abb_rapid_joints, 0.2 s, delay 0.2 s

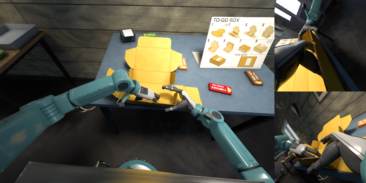R joints 7 29 -16 93 127 -42 -26, 454 -117 867, -4 99 -12, 97 7 22, 96, tips 15 -14 122, 21 106 124, 5 108 124. L joints 55 22 -67 98 57 -57 -32, 464 -21 817, 25 -3 -97, 0 100 -3, 92, tips 15 7 124, 21 -100 126, 4 -100 125. Torso joints 280. Base. Head 4 54. Camera 152 5 1325, 59 4 -81, 7 -100 0
T_ROB_R: MoveAbsJ [7.4,28.5,-15.8,92.6,127.5,-42.0,-26.1], vmax, fine, tool0;
T_ROB_R: g_MoveTo 96.0;
T_ROB_R: Set_thumb [14.8,-13.6,122.1];
T_ROB_R: Set_index [21.1,105.8,124.2];
T_ROB_R: Set_middle [4.6,107.5,124.2];
T_ROB_L: MoveAbsJ [55.0,22.2,-66.8,97.8,57.1,-57.3,-31.5], vmax, fine, tool0;
T_ROB_L: g_MoveTo 92.0;
T_ROB_L: Set_thumb [14.7,6.7,124.5];
T_ROB_L: Set_index [20.9,-100.4,125.5];
T_ROB_L: Set_middle [3.9,-100.1,125.5];
Set_torso [280.0];
Set_base [0.0,0.0,0.0];
Set_head [4.0,54.0];

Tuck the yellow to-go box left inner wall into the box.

T_ROB_R: MoveAbsJ [5.4,32.0,-9.6,89.5,131.5,-49.5,-27.3], vmax, fine, tool0;
T_ROB_R: Set_thumb [14.8,-23.0,117.2];
T_ROB_R: Set_index [21.0,118.1,118.0];
T_ROB_R: Set_middle [4.6,114.8,120.0];
T_ROB_L: MoveAbsJ [54.7,22.3,-67.0,97.8,56.8,-57.0,-31.6], vmax, fine, tool0;
T_ROB_L: g_MoveTo 91.8;
T_ROB_L: Set_thumb [14.9,6.5,124.5];
T_ROB_L: Set_middle [4.0,-100.3,125.5];
Set_base [0.2,0.0,0.0];
Set_head [4.1,54.0];
